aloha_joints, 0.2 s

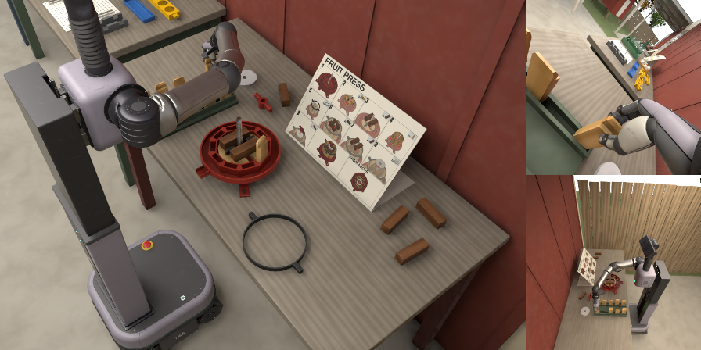R joints 85 -4 80 57 -67 -48 -38, 496 228 120, 0 0 -100, 1 100 0, 11, tips 13 27 105, 21 50 106, 5 51 105, -8 35 48. Torso joints 824. Base. Camera -222 -1059 1245, 38 52 -77, 81 -59 0
[1.491, -0.078, 1.393, 0.998, -1.162, -0.832, -0.655, 0.13, 0.013, 0.027, 0.105, 0.021, 0.050, 0.106, 0.005, 0.051, 0.105, -0.008, 0.035, 0.048, 0.824, 0.000, 0.000, 0.000]

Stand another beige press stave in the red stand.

[1.594, -0.023, 1.454, 1.065, -1.141, -0.922, -0.606, 0.00, 0.015, 0.045, 0.098, 0.018, 0.040, 0.102, 0.005, 0.044, 0.102, -0.008, 0.035, 0.048, 0.823, 0.000, 0.000, 0.000]
